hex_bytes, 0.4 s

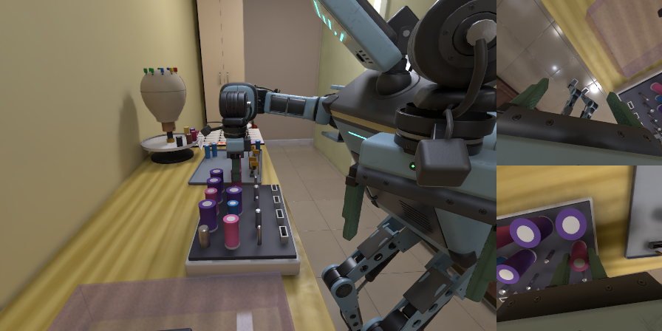R -43 309 689, -1 100 0, -5 0 100, 31. L 166 194 217, -1 100 0, -69 0 73, 110. Base. Camera 414, -1 38 93, 100 2 0

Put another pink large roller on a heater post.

7FF7FC7B980280F804941800800800800800800000800800800
